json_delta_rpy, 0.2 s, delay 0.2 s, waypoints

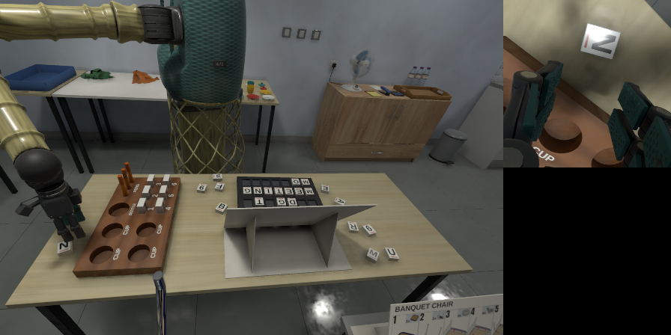R 577 -587 90, 0 1 -100, -100 -9 0, 58. Base. Camera 1206 -333 705, -71 38 -59, 41 91 9

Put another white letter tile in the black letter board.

{"arm": {"position": {"x": 2.3, "y": -46.5, "z": -41.8}, "rotation": {"roll": -0.3, "pitch": -0.2, "yaw": 0.2}}}
